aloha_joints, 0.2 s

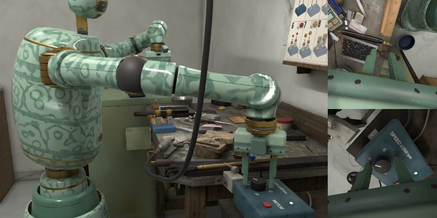R joints 105 43 -106 42 -109 97 -102, 635 -482 40, 0 -3 -100, 94 -34 1, 47. L joints 119 65 -82 132 -116 127 -57, 380 261 196, -1 1 -100, -99 -16 1, 26. Torso joints 217. Base. Camera 430 -1194 376, -2 98 -22, 100 1 -2
[2.071, 1.138, -1.433, 2.304, -2.021, 2.225, -0.991, 0.24, 1.828, 0.755, -1.845, 0.730, -1.903, 1.686, -1.776, 0.43, 0.217, 0.000, 0.000, 0.000]

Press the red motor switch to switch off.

[2.071, 1.138, -1.433, 2.304, -2.021, 2.225, -0.991, 0.24, 1.861, 0.759, -1.858, 0.738, -1.914, 1.718, -1.796, 0.43, 0.217, 0.000, 0.000, 0.000]
